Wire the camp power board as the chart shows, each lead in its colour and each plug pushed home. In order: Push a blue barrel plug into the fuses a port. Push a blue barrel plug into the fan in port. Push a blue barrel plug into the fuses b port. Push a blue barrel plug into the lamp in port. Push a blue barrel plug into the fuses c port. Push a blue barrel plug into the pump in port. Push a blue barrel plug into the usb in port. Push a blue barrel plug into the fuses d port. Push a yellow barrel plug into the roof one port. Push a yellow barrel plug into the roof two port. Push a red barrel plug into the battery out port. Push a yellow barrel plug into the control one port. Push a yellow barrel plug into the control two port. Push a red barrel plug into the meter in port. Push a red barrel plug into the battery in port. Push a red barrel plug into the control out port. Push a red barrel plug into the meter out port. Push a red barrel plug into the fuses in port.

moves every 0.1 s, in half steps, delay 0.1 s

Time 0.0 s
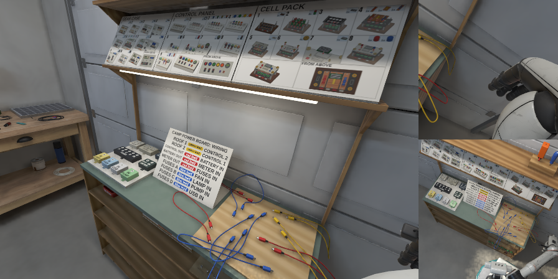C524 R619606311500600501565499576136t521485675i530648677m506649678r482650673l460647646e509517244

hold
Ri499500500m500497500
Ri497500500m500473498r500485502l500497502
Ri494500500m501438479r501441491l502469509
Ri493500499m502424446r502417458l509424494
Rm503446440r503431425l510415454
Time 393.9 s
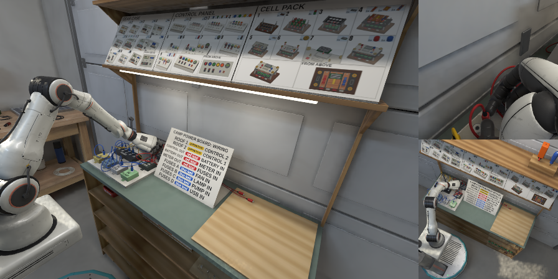C524 R417647540510579561599499485000t524551655i527578657m509564589r485561579l469560572e361536423

R502498493
hold
hold
R495488514
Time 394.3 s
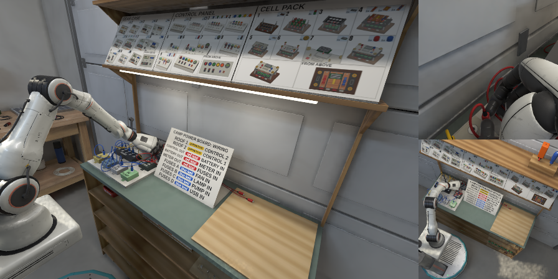C524 R418647539510579561599499485000t524551655i526579657m509564588r485561579l469560572e361535422

R490480527502500500500
R490490527500500500500t502510496i502490495m500500501
R494510516t502512495i502489494
R498516507t502513494i502487493
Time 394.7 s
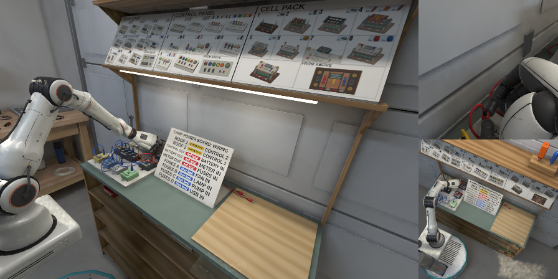C524 R416646544510579561599499485000t523551655i526578657m509564589r485561579l469560572e360536424

R498514500t502509496i501491495
R500514498500500500500t502510496i502490495
R500518500t502512495i502489494
Rt502513495i502487494
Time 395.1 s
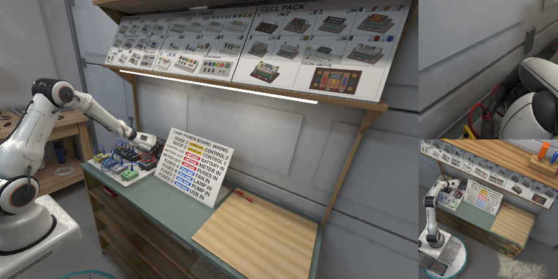C524 R416648545510579561599499485000t524551655i526579657m509564589r485561579l469560572e360538426

Rt502515494i503486493
Rt502516493i503484492
Rt503518492i504483491
R500506498
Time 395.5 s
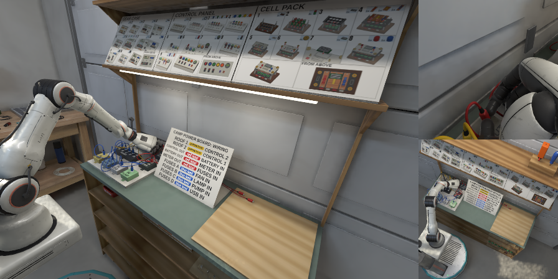C524 R416649545510579561599499485000t524551655i526578657m509564589r485561579l469560572e360539427

R500514498
R499522496
R499524496
R500526498
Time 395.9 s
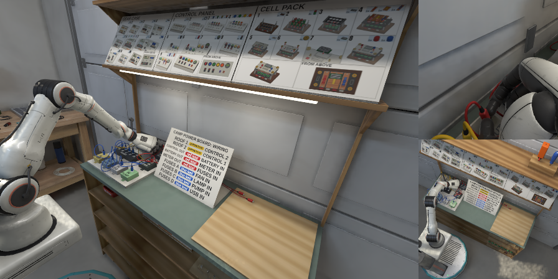C524 R416650545510579561599499485000t525552654i526578657m509564589r485561579l469560572e360539427

hold
R500514498
R500508498
R500500498
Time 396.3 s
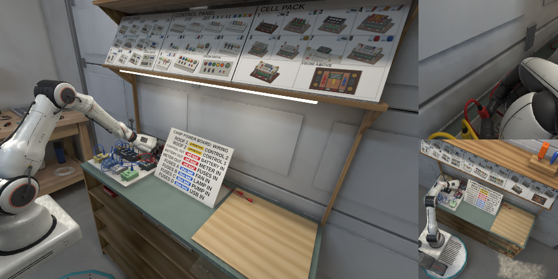C524 R416651545510579561599499485000t525552654i526578656m509564589r485561579l469560572e361539428

hold
hold
hold
R499488496502500500500
R498474490504500499500
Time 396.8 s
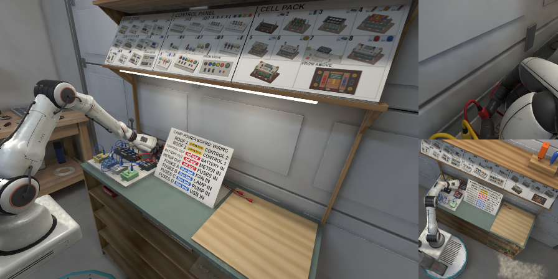C524 R416651545510579560599499485000t524552654i526578657m509564589r485561579l469560572e361539427

R496464474t502515493i503484492
R494466460t501511495i502489494m500500499
R494474460t501509496i502490495
R496486468t501511495i502489494
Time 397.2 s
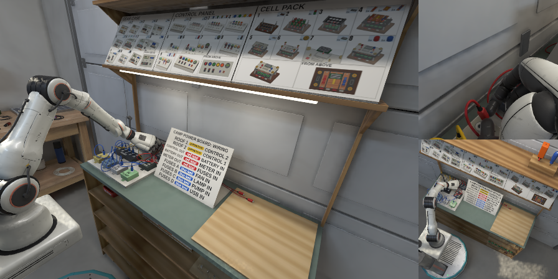C524 R415645540510578562599499485000t524552655i526579658m509564589r485561579l469560572e359534422

R498494482t502513495i503487493
Rt502512495i502488494
Rt502510496i502490495
Rt502509496i501491495
